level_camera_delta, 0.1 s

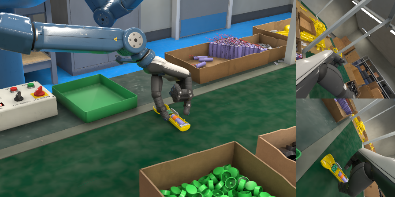R 94 606 1170, 20 91 -36, 87 1 50, 34, tips 21 28 176, 21 105 178, 8 61 105, -14 57 94, -31 56 84. L 229 219 1573, 14 1 -99, -98 -11 -14, 136, tips 21 15 175, 30 -148 177, 6 -149 178, -18 -150 173, -40 -147 146. Camera 647, 0 43 90, 100 0 0

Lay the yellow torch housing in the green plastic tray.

R500511501500500500499t500499501i500500500m500500500r500500500l500500500 L500500500
